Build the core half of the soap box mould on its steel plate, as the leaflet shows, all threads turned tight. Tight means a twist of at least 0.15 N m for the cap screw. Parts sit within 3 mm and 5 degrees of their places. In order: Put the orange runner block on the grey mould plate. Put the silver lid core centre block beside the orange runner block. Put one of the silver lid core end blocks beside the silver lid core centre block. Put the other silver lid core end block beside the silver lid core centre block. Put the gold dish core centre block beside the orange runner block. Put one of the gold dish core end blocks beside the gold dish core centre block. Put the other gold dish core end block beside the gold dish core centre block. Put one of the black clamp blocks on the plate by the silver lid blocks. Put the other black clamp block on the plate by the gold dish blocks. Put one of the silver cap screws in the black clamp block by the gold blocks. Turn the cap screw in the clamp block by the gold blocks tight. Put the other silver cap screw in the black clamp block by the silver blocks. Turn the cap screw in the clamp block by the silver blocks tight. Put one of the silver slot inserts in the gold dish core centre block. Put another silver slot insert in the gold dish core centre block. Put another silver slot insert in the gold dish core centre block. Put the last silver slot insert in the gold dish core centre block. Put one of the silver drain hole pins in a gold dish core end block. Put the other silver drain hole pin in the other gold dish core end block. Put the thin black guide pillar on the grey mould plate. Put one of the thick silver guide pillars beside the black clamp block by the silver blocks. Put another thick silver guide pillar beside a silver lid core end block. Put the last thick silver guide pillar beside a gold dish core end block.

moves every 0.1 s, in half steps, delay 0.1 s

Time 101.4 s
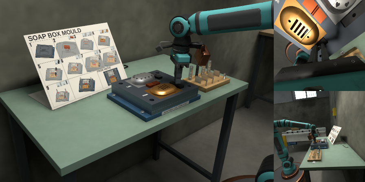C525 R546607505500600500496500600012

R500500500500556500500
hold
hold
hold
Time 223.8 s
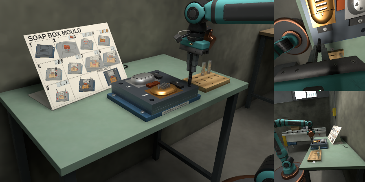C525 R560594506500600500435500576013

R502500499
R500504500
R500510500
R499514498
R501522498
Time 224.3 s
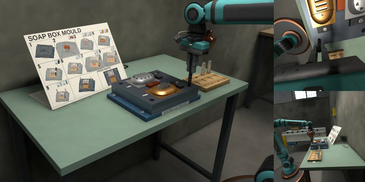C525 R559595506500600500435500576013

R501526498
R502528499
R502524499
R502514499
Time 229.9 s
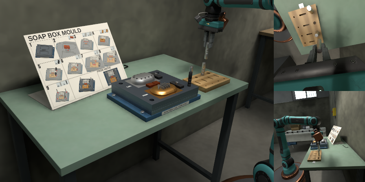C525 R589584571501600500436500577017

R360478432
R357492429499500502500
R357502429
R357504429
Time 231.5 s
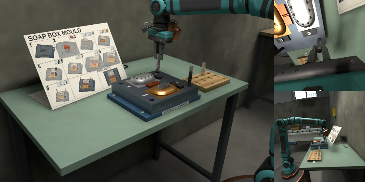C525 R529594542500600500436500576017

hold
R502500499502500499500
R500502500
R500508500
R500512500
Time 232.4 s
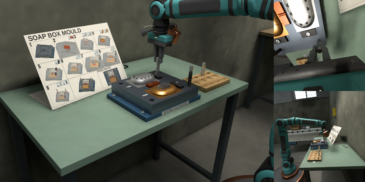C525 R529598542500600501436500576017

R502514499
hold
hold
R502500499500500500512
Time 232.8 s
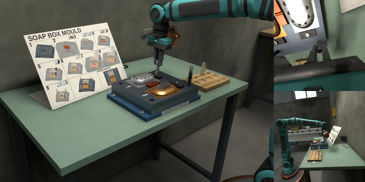C525 R529601542500600501436500576017

hold
hold
hold
R499496498
R499484498
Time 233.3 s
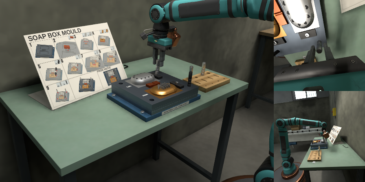C525 R529601543500600500436500576029

R501468498
R504446499
R511430501
R535418512
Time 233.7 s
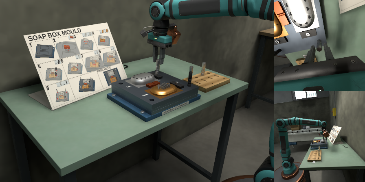C525 R529597542500600501436500576029

R566414526500500500503
R600428540
R623448548
R638470554
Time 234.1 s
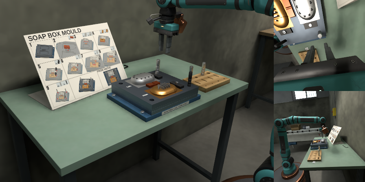C525 R537584546500600500436500576032

R642484555
R642498555
R640510553500500500503
R633524551
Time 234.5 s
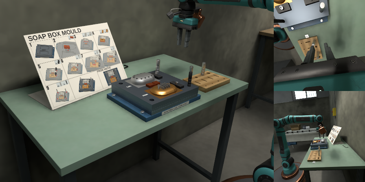C525 R560581555500600500436500576032

R626540549
R607562543
R590580535
R561594523
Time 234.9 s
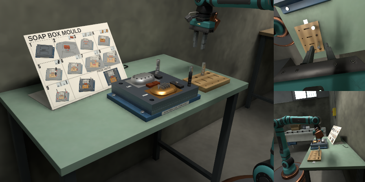C525 R580586564499600500436500576035

R540600513
R518592505
R509578501
R504556499
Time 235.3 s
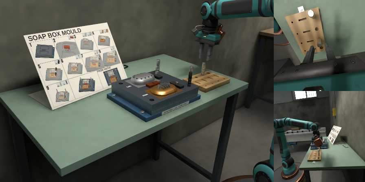C525 R589602567499600500436500576035

R501538498
hold
hold
hold
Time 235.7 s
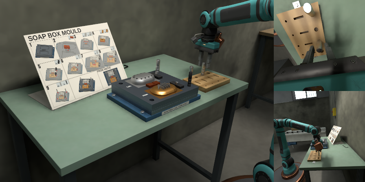C525 R589610567500600500436500576035

hold
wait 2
R501498498500500500465
hold
hold
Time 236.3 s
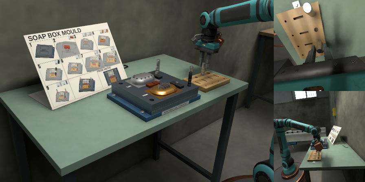C525 R589611567500600500436500576017

R499498498
R499490498
R499474498
R499448496
R496420493
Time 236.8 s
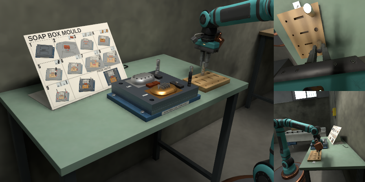C525 R589609567500600500436500576017

R476398484
R451384469
R418390450
R392408433
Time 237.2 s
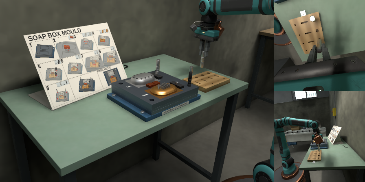C525 R584593564500600500436500577017

R374436422
R364460416
R357476414
R356488412
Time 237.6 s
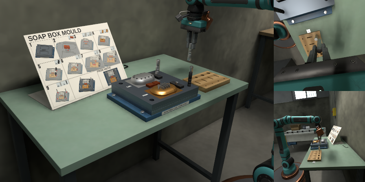C525 R564583552500600500436500577017

R354492413
R354496413
R354496413
R354498413
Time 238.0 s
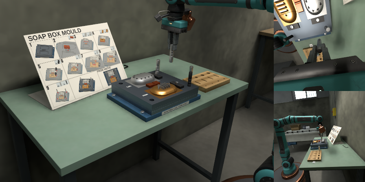C525 R540581538500600500436500577017

R354496413
R356496412
R356498412
R357502414
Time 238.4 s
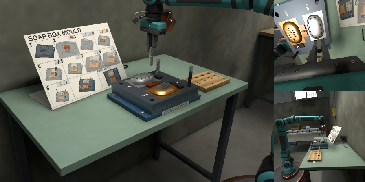C525 R516581524500600501436500577017

R364512418
R375526425
R402542440
R433556460
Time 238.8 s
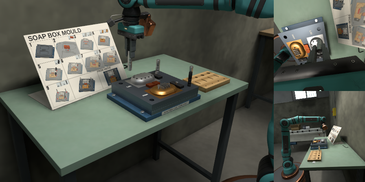C525 R494583511500600500436500576017

R464558478
R486548490
R497530497
hold
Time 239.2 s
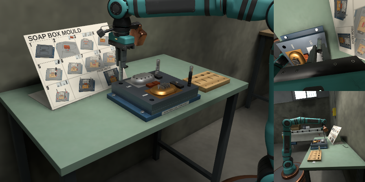C525 R487592507500600500436500576017

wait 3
R502496499
hold
R502498499
R502502499
R502506499
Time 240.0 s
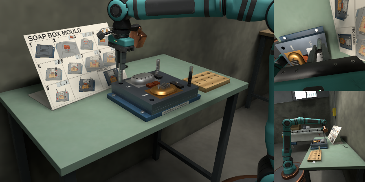C525 R487594507500600500436500576017

R504510499
R504516501
R504522501
R502526501
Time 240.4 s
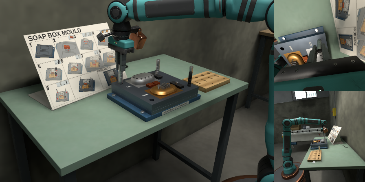C525 R487596507500600500436500576017

R502526499
R502520499
hold
hold
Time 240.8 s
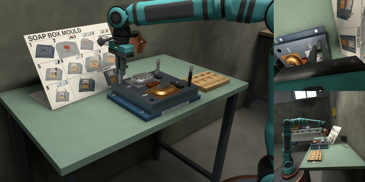C525 R487601507500600500436500576017

hold
R502500499500500500512
hold
hold
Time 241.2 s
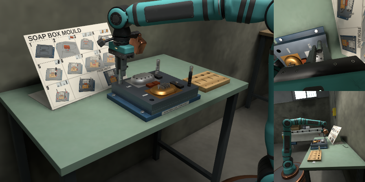C525 R487601507500600500436500576029

hold
R502488499
R502474499
R504452501
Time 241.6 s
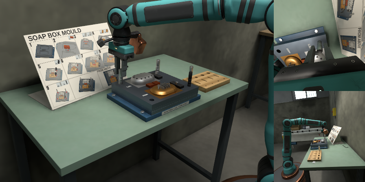C525 R487601507500600500436500576029

R507430502
R527416513
R557410529
R594420549
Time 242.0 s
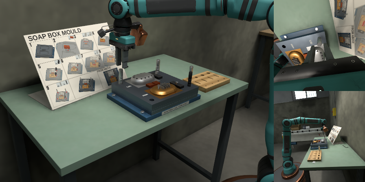C525 R489590508500600500436500576029

R624440563
R641466572500500500503
R646488574
R649500576
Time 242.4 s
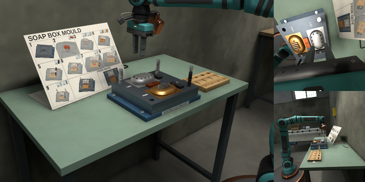C525 R508581519499600500436500576032

R649508578
R649510578
R649512578
R646518574501500498503
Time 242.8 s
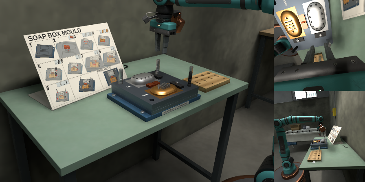C525 R532582531499600499436500576032

R644524573
R634538568
R624554563
R606574553
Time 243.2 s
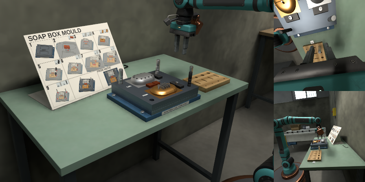C525 R555587543499600499435500576035

R584592543
R559598530
R534592517
R517574507
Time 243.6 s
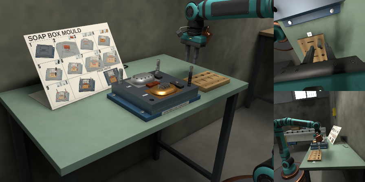C525 R568601550500600499435500576035

R507552502
R502532499
R501516498
hold
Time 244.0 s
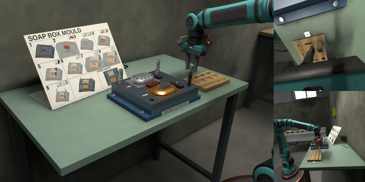C525 R570610551500600500436500576035

hold
hold
R499498498500500500465
hold
hold
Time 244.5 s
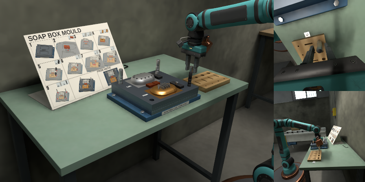C525 R570611551500600500436500576027

hold
R502494499
R502482499
R501464498
R495436489
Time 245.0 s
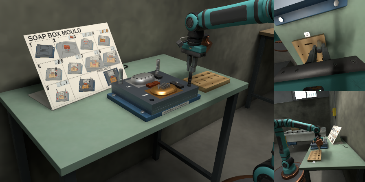C525 R570610551500600500436500576017

R486416475
R466408443
R445412410
R426430382
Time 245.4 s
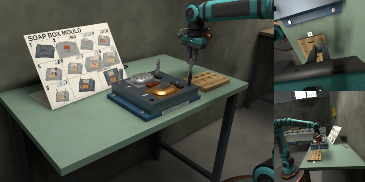C525 R568599548500600500436500577017

R416448369
R412464362
R411474360
R412478357
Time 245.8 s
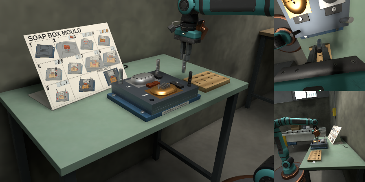C525 R555589528501600501436500576017

R412478357
R411478358
R411478360
R411482360
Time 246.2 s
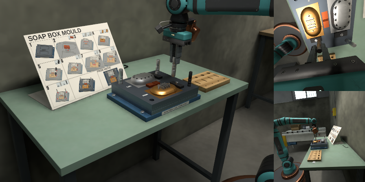C525 R540586505501600501436500576017

R412486362499500502500
R418502370
R427518384
R447540416
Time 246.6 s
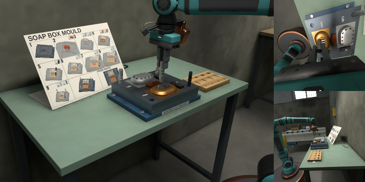C525 R526583483500600501436499577017

R467552445
R485550473
R495538489
R501522498
